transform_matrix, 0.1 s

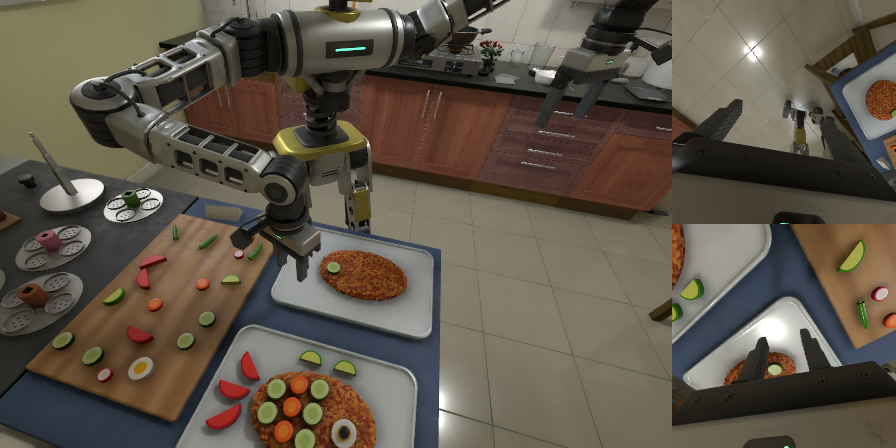R 408 -257 884, 0 0 -100, -89 -45 0, 45. L 439 322 1122, 0 0 -100, 0 -100 0, 110. Base. Camera 776 -356 1357, -65 34 -68, 42 90 5
right matrix: 0.449 -0.894 0.002 0.408 -0.894 -0.449 0.000 -0.257 0.001 -0.001 -1.000 0.884; gripper: 0.045
left matrix: 1.000 0.000 0.000 0.439 0.000 -1.000 0.000 0.322 0.000 0.000 -1.000 1.122; gripper: 0.110
base: 0.000 0.000 0.000

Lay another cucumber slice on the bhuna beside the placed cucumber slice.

right matrix: 0.449 -0.893 -0.001 0.409 -0.893 -0.449 -0.001 -0.308 0.001 0.001 -1.000 0.884
